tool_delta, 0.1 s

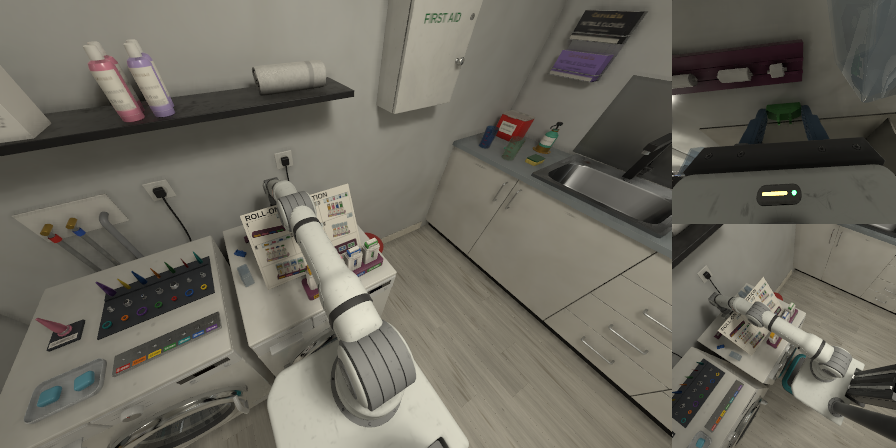R -225 766 697, 18 92 -34, 89 -1 45, 50. Base. Camera 787, 0 71 70, 100 0 0

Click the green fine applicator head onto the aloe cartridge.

R500500498500500500490
